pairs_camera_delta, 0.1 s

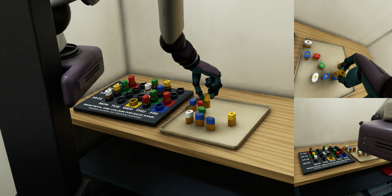R 194 -10 1282, 9 91 39, 93 -22 29, 15, tips 15 30 124, 24 60 125, 6 61 125, -10 41 57, -22 41 52. Camera 629, -9 -92 -39

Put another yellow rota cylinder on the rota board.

position x=-53 y=-14 z=+42 rotation rx=+0.8 ry=+10.5 rz=+4.6 grip=-15 thumb thumb_x=+1 thumb_y=+9 thumb_z=-3 index index_x=-1 index_y=-4 index_z=-1 middle middle_x=+0 middle_y=-4 middle_z=-2 ring ring_x=-1 ring_y=+0 ring_z=+0 little little_x=+0 little_y=+0 little_z=+0
